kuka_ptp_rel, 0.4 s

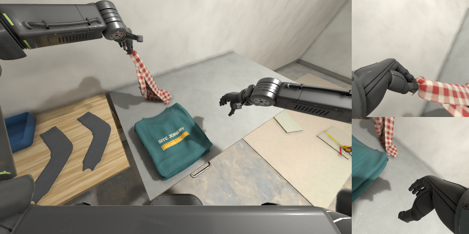R joints 108 67 -119 119 64 -47 46, 505 -240 972, 0 0 -100, 95 31 0, 56, tips 12 5 104, 17 74 105, 3 73 105, -10 73 103, -23 75 92. L joints 121 34 -119 84 62 -54 63, 697 205 1162, 34 16 -93, -94 -2 -34, 0, tips 13 -30 105, 18 -42 105, 5 -41 106, -11 -38 102, -23 -40 91. Torso joints 727. Base. Head 0 52. Camera 129 -1 1390, 61 0 -79, 0 -100 0

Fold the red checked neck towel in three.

R: GRIP(55.9)
L: PTP_REL {A1 0.00, A2 0.13, A3 0.01, A4 -0.04, A5 0.04, A6 0.07, A7 -0.18}
